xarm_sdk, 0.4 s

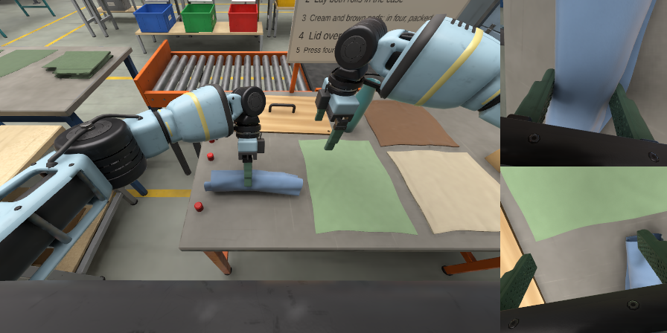R 577 -205 141, -1 -1 -100, -100 1 1, 110. L 487 6 41, -52 -1 -86, 86 0 -52, 56. Base. Head 0 53. Camera 197 0 477, 60 0 -80, 0 -100 0
right.set_servo_cartesian([576.9, -204.8, 141.0, 179.6, -0.3, -90.7])
right.set_gripper_position(849)
left.set_servo_cartesian([487.2, 6.1, 40.9, -148.9, 0.2, 90.3])
left.set_gripper_position(434)
base.move(0.0, 0.0, 0.0)
head.move(0.1, 53.0)

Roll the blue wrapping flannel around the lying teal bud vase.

right.set_servo_cartesian([576.8, -205.0, 141.1, 179.7, -0.3, -90.7])
left.set_servo_cartesian([487.5, 6.0, 38.9, -144.5, 0.2, 90.1])
left.set_gripper_position(390)
